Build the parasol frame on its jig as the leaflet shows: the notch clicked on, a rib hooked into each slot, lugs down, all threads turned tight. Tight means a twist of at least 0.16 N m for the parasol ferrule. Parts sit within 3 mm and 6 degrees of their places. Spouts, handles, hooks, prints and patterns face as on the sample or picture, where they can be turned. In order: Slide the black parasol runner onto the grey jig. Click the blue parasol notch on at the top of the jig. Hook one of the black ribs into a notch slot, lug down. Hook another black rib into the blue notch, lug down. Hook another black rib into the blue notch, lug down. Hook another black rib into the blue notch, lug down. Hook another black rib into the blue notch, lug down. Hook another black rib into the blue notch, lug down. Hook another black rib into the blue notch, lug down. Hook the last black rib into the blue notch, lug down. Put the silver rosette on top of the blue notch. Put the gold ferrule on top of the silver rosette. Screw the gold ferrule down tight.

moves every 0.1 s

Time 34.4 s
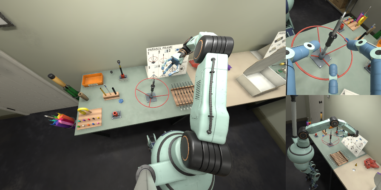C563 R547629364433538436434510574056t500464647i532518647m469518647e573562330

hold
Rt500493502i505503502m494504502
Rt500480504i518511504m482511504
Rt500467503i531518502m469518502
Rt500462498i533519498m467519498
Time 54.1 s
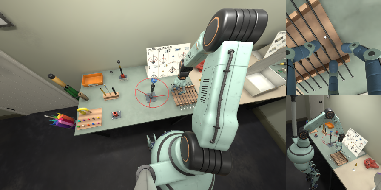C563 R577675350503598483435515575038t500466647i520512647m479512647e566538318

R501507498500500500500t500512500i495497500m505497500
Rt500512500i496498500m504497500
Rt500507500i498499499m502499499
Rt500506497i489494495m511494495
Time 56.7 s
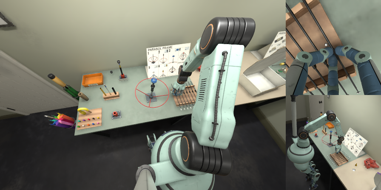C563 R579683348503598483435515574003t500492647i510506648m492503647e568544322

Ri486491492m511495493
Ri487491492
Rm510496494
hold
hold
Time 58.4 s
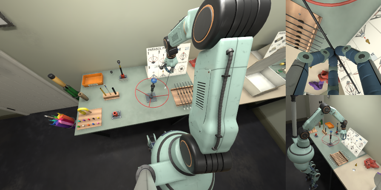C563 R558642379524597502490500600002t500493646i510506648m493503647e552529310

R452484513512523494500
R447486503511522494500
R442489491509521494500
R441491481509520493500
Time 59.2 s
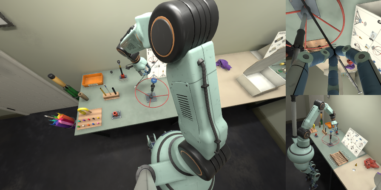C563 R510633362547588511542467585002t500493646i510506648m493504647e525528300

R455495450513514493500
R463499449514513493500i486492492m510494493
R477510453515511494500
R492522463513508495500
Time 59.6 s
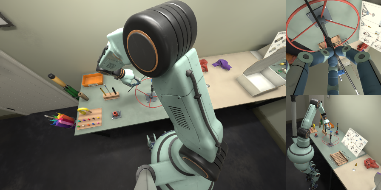C563 R498635341558579520551446567002t500493646i510506648m493503646e514527291

R504525478508505497500
R509521492
R508512498
R503504500i487491492m511496494
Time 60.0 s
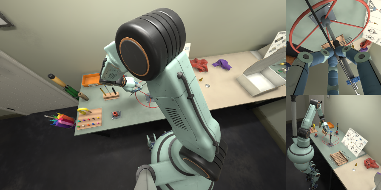C563 R500642337560577522552442563002t500493646i510506648m493503646e510530291

R500500500
hold
R500500500
R502504500499500501500
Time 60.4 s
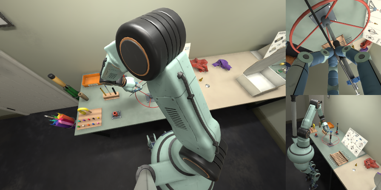C563 R500642337560577521552442563002t500493646i510506648m493503646e510530291

R503507499497499502500
R504508500497499502500
R505508500
R504507500
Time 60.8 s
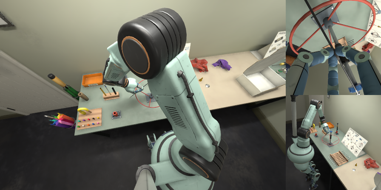C563 R502646337558579520553445565002t500493646i510506648m493503646e511530292

R503506501i488490492m511497494
R501505501
R500505500
hold
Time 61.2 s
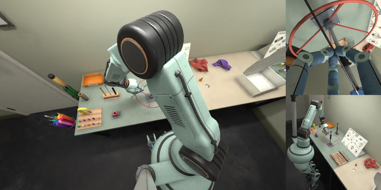C563 R502648337558579520553445565002t500493646i510506648m493503646e510531293

hold
hold
R500501500
R500502500t500507496i490492494m509498495
Rt500502499i497497499m503499499
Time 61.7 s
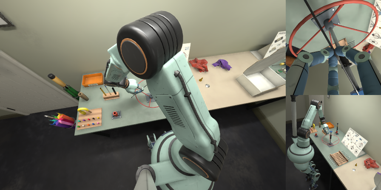C563 R502648337558579520553445565002t500493646i510506648m493503646e510531293

Rt500499500i501500500m499500500
Rt500497500i503501500m497501500
Rt500495500i504502500m496503500
Rt500491500i506503499m492505500
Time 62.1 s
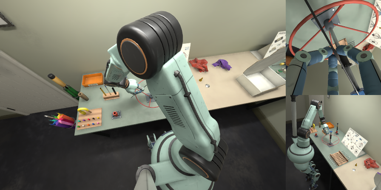C563 R502649337558579520553445565010t500488646i513508648m490505646e510532293

Ri504502499m494504500
Rt500496500i501500499
Rm499501500
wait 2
R495494499i499500500
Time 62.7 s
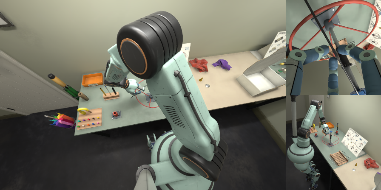C563 R502649337558579520553445565019t500483647i515509647m485508646e510532293

R491488498
R489480500499499500500
R491475505497498501500
R500477519491495503500
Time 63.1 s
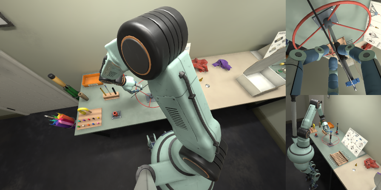C563 R498640337557580519552447567018t500483647i515509647m485508646e512528291

R510484532485491506500
R521493541483489507500
R531501544483487508500
R538506542485485509500
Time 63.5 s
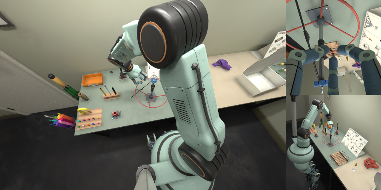C563 R506637354546588507544470585018t500483647i515509647m485508646e521528298

R543508539486484509500
R547509533488483509500
R550510527489483509500
R552511518489482509500
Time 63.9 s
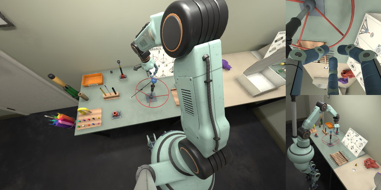C563 R526641368533594499524493597018t500483647i515509647m485508646e534530306

R554513511490481509500
R553514503490481509500
R551514497490481508500
R549515491491480508500
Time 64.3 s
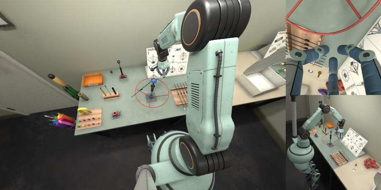C563 R549647371521597491495510599018t500483647i515509647m485508646e547531311

R547516486492479509500
R545516483493478510500
R543518481494478509500
R542523478494478509500
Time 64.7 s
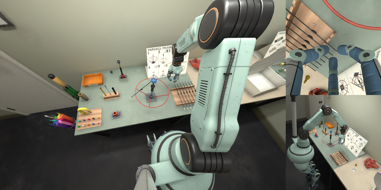C563 R569655364511598486462517591018t500483647i515509647m485508646e559531312

R540529476495478509500
R532535477497482508500
R523539479498487506500
R512533485499492503500
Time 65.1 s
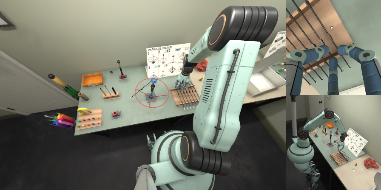C563 R584670354503598483437515576018t500483647i515509647m485508646e569537317

R505525491
R501513496
hold
hold
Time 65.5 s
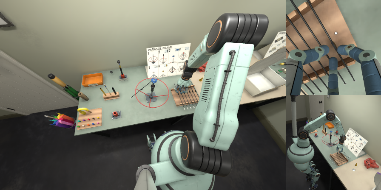C563 R585677351503598482435515574018t500483647i515509647m485508646e571541319

R501506497
R501513495501500500500
R501516495
R501514497
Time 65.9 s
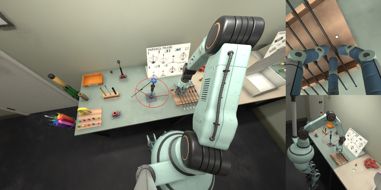C563 R585681350503599483435515574018t500483647i515509647m485508646e572543321

R501509499
R500503500
hold
hold
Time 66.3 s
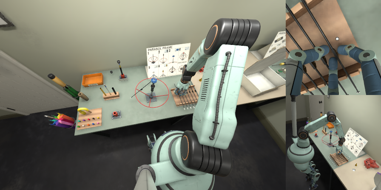C563 R586683350503599483435515574018t500483647i515509647m485508646e572545322

Rt500505500i496497500m504498500
hold
Rt500505500i495497500m504498500
Rt500505500i495497500m504498500
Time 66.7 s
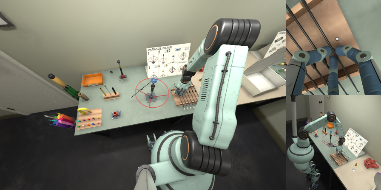C563 R586683350503599483435515574009t500488647i511506647m489506647e572545322

Rt500505500i495497500m504498500
Rt500500499i499500499m505498500
Rt500499499m505497499
Rm506497499
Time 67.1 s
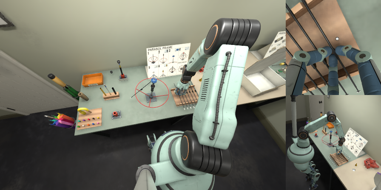C563 R586683350503599483435515574007t500488646i511506647m492504647e572545322

Rt500503499i494497498m504498498
Rt500507498i490495496m507497496
Rt500509496i486493493m510495493
Rt500508496i486493492m511495493
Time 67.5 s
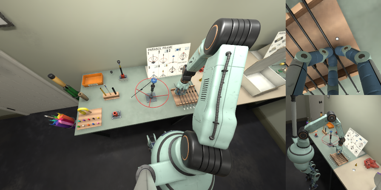C563 R586683350503599483435515574002t500491646i510506647m493502646e572545322

hold
hold
R500493500
R500485500i487492493
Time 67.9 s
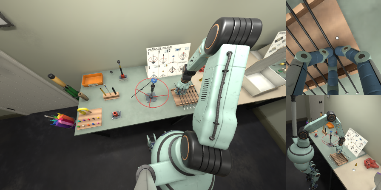C563 R586681350503599483435514574002t500491646i510506647m493502646e572544321

R499472503500501499500
R497461509500504498500
R489454521500512496500
R481454531501520493500
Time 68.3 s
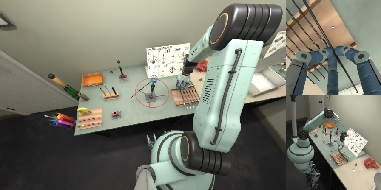C563 R582664356506599484446517582002t500491646i510505647m493502646e568535315

R475463536502525491500
R471473537502528491500
R467481535503530490500
R464486531503530489500i487492492m510497494
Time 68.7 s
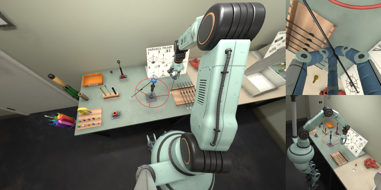C563 R569652371513598483488518598002t500491646i510505647m493502646e559534315

R462488524503530489500
R460488519503530489500
R458486512504529488500
R456485506504529486500
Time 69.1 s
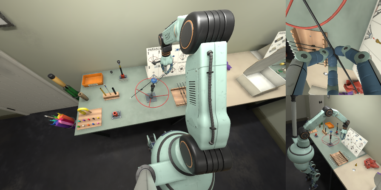C563 R551646378522595480535511593002t500491646i510505647m493502646e549539318

R454485499503529485500
R453485494504529484500
R452484491506529483500
R450484488507528483500m510498495
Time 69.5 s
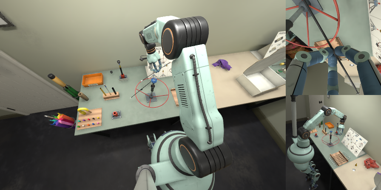C563 R530639375535590474572492569002t500491646i510505647m493502646e536543319

R448483485508527482500
R448484483510526481500
R451489479513526480500
R455495475514525481500
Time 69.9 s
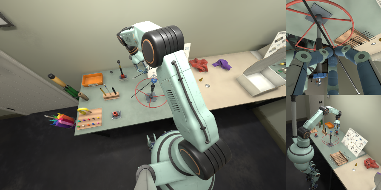C563 R508633366549582472585460533002t500491646i510505647m493502646e521548316

R467508472514521483500
R482520472512516486500
R495524478507510492500
R505521486503504497500
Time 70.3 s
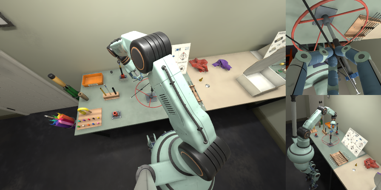C563 R502640356557577473581442509002t500491646i510505647m493502646e512551313

R506512493501501500500
R502503498
hold
Ri487491491m510499495
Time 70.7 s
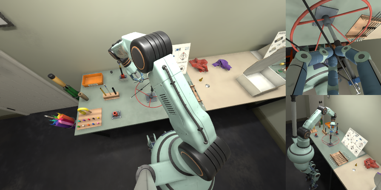C563 R503642354557577473581443508002t500491646i510505647m493502646e512550312

hold
R502504501
R503508501499500501500
R504508499
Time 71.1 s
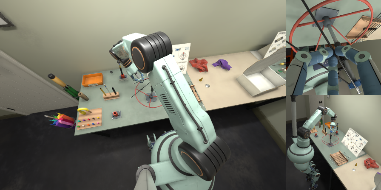C563 R504644355557578472582443509002t500491646i510505647m493503646e513551313

R504507498
R504506498
R503506498
R501506499
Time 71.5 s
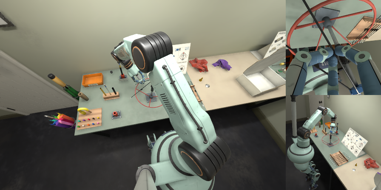C563 R505647354557578472582443509002t500491646i510505647m493503646e513551313

R499505500
R499504500
hold
R501501500
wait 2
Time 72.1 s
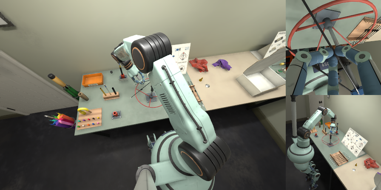C563 R505648354557578472582443509002t500492645i510506647m493503646e513552314

R501502500499501499500
R501503501499501498500t500505498i490493494m508499497
Rt500502499i496498498m503500499
Rt500499500i501500500m499500500
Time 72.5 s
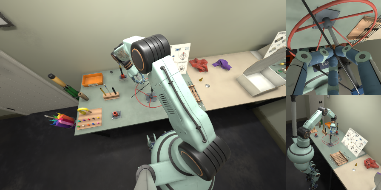C563 R505648354558577471581442508003t500492645i510507647m493504646e512553314

Rt500496500i503501500m497501500
Rt500494500i504502500m496502500
Rt500492501i504502499m493505500
Rt500495501
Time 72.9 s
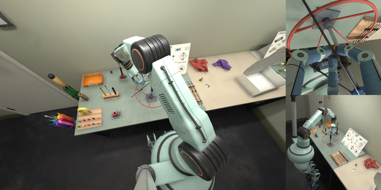C563 R505649354558576471581442508012t500486645i514509647m489505646e512554314

Ri501500500
Rm499501501
hold
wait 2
R495494502
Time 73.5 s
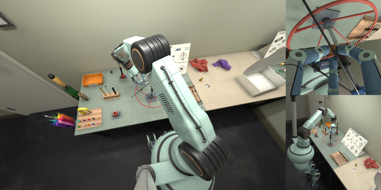C563 R505649354558576471581442508017t500483646i515509647m485508647e512554314

R491487505
R492480510498498502500
R499476515494494505500
R516484520489487510500
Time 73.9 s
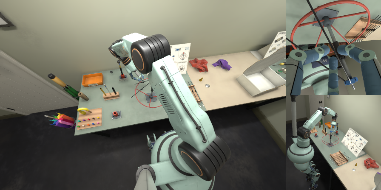C563 R503641358556577471583445514017t500483646i515509647m486508647e513553314

R534497523485480515500
R544507521483477518500
R549513517483475519500
R550515512485474520500
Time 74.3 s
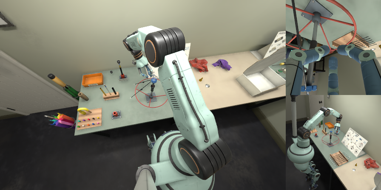C563 R520643367546583468581475552017t500483646i515509647m486508647e525550319

R548515508487474520500
R546515504489473520500
R545513501490473520500
R542511498492473519500
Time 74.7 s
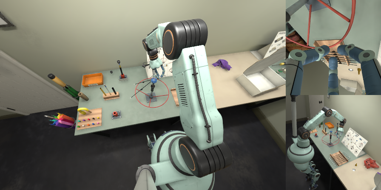C563 R540649370532589469556509582017t500483646i515509647m486508647e539545321

R540509496493472519500
R539508494495472518500
R539508492496472517500
R539507490497472516500
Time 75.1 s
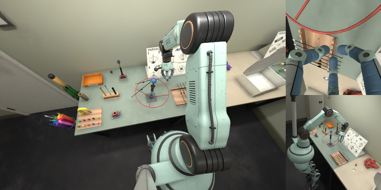C563 R558653368520594472513526596017t500483646i515509647m486508647e551539319

R540507489498473516500
R541508487499473514500
R542511485500473513500
R543516482501473512500
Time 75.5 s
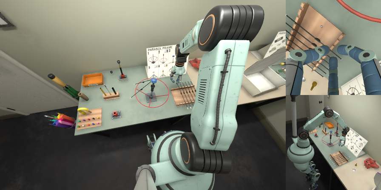C563 R576658362509597477468525591017t500483646i515509647m486508647e563536316

R542522481502474511500
R534529481502479508500
R524533483502485505500
R514530488502491502500
